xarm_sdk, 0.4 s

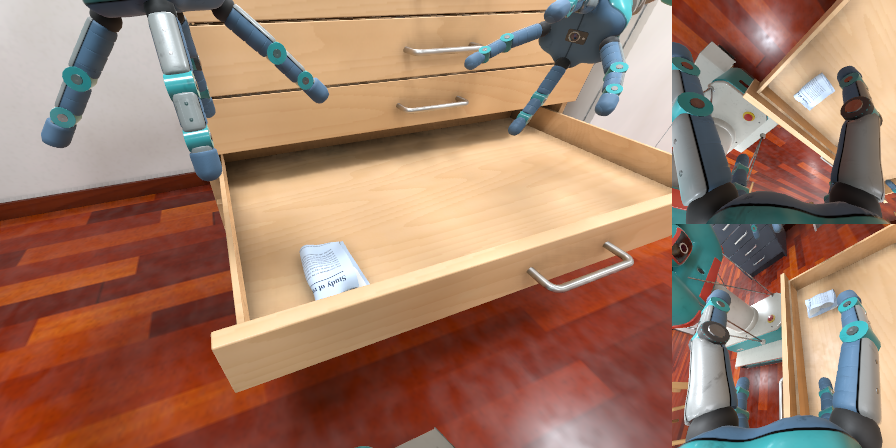R 417 -353 522, -27 84 -47, 28 -41 -87, 126, tips 0 -73 124, 73 0 123, 0 73 123, -72 0 123. L 416 -11 515, -7 -5 -100, 100 0 -7, 126, tips 0 73 123, 96 0 108, 0 -73 123, -96 0 108. Camera 164 -29 606, 72 -27 -64, -34 -94 0
right.set_servo_cartesian([416.7, -353.1, 521.7, -118.5, -7.0, 21.6])
right.set_gripper_position(850)
right.move_thumb(0.0, -72.9, 123.5)
right.move_index(72.7, 0.0, 123.5)
right.move_middle(0.0, 72.8, 123.2)
right.move_ring(-72.3, 0.0, 123.2)
left.set_servo_cartesian([415.5, -11.4, 515.4, -175.9, 2.9, 90.1])
left.set_gripper_position(850)
left.move_thumb(0.0, 72.8, 123.1)
left.move_index(96.4, 0.0, 108.4)
left.move_middle(0.0, -73.4, 122.8)
left.move_ring(-96.3, 0.0, 108.5)

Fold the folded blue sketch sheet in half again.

finish()
